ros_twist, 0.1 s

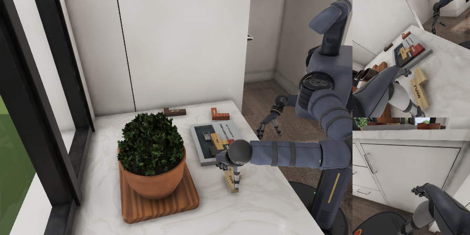R 236 -73 712, -33 49 -81, 83 56 -1, 96, tips 15 -12 123, 21 106 124, 4 106 125, -13 107 122, -28 104 102. L 287 536 938, 0 0 -100, -57 82 0, 96, tips 15 12 123, 24 -106 124, 7 -107 125, -10 -40 65, -22 -40 58. Base. Camera 100 1248 1649, 41 -74 -53, -89 -46 -6

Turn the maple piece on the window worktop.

right_twist: {linear: {x: 0.000, y: 0.000, z: 0.000}, angular: {x: 0.00, y: 0.00, z: 0.00}}
right_gripper: {position: 0.096}
right_thumb: {thumb_x: 0.000, thumb_y: 0.000, thumb_z: 0.000}
right_index: {index_x: 0.000, index_y: 0.000, index_z: 0.000}
right_middle: {middle_x: 0.000, middle_y: 0.000, middle_z: 0.000}
right_ring: {ring_x: 0.000, ring_y: 0.000, ring_z: 0.000}
right_little: {little_x: 0.000, little_y: 0.000, little_z: 0.000}
left_twist: {linear: {x: -0.005, y: -0.002, z: 0.028}, angular: {x: 0.00, y: 0.00, z: 0.00}}
left_gripper: {position: 0.096}
left_thumb: {thumb_x: 0.000, thumb_y: 0.000, thumb_z: 0.000}
left_index: {index_x: 0.000, index_y: 0.000, index_z: 0.000}
left_middle: {middle_x: 0.000, middle_y: 0.000, middle_z: 0.000}
left_ring: {ring_x: 0.000, ring_y: -0.011, ring_z: 0.002}
left_little: {little_x: 0.000, little_y: 0.000, little_z: 0.000}
cmd_vel: {linear: {x: 0.000, y: 0.000}, angular: {z: 0.00}}
